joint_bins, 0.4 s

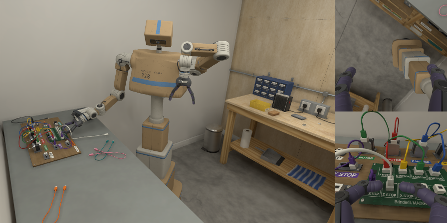R joints -4 9 14 76 16 -12 104, 436 -550 52, 75 -53 -40, -57 -82 2, 26, tips 0 -22 130, 0 21 130. L joints 130 40 -104 124 -84 32 -98, 313 263 379, 0 0 -100, 0 -100 0, 126, tips 0 75 146, 0 -74 147. Torso joints 717. Base. Camera 1541 517 814, -89 -25 -38, -29 95 6

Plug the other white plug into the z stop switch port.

115 127 131 172 128 97 122 52 128 128 128 128 128 128 128 128 128 128 128 128 128 255 128 128 128 128 128 128 128 128 128 128
